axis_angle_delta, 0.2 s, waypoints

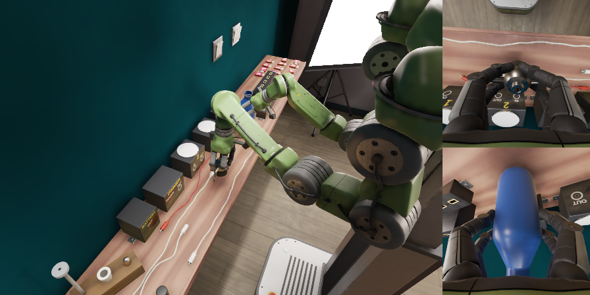R 498 -297 117, 59 -25 -77, 40 92 0, 66, tips 19 -40 146, 18 43 147, -18 44 147, -18 -42 147. L 463 44 106, 1 0 -100, -3 100 0, 6, tips 20 11 142, 18 -11 143, -18 -25 146, -18 29 147. Base. Camera 214 621 766, 30 -67 -68, -91 -42 2

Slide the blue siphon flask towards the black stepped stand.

right position: 0.5 -2.7 0.2; rotation: -0.71 -0.55 -0.43 0.2; gripper: 5.1; thumb: 0.0 2.9 -0.8; index: 0.0 -4.0 -1.1; middle: 0.0 -4.2 -1.1; ring: 0.0 4.0 -1.1
left position: 2.2 -0.4 3.5; rotation: 0.37 0.93 -0.01 0.2; gripper: 0.0; thumb: -0.2 -1.4 -0.7; index: 0.0 2.6 -1.6; middle: 0.0 4.0 -2.0; ring: 0.0 -4.5 -2.2
base: 0.0 0.0 0.0
